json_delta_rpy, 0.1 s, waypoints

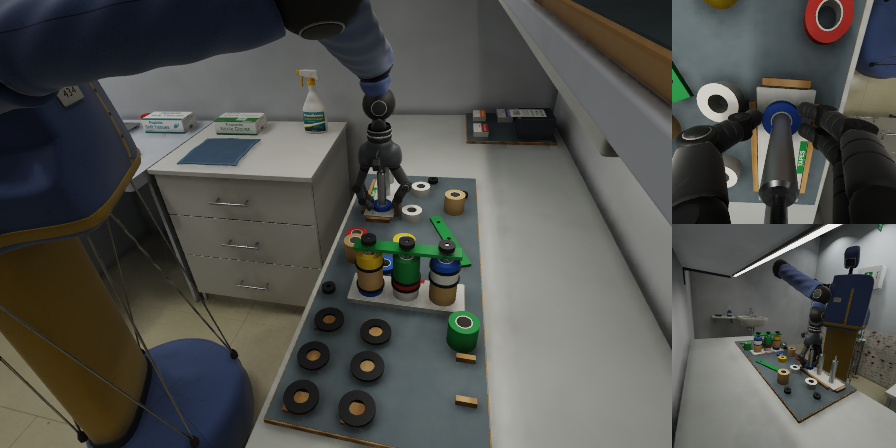R 780 -12 49, -1 -1 -100, -91 41 0, 46, tips 0 -40 176, 15 27 178, -15 30 178. Camera 561 -896 600, 9 82 -56, 98 -16 -8

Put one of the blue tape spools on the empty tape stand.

{"arm": {"position": {"x": -0.5, "y": -1.1, "z": -2.2}, "rotation": {"roll": 0.1, "pitch": 0.4, "yaw": -0.1}, "grip": 0.34, "thumb": {"thumb_x": 0.0, "thumb_y": -4.0, "thumb_z": 0.0}, "index": {"index_x": 0.0, "index_y": 4.0, "index_z": 0.0}, "middle": {"middle_x": 0.0, "middle_y": 4.0, "middle_z": 0.0}}}
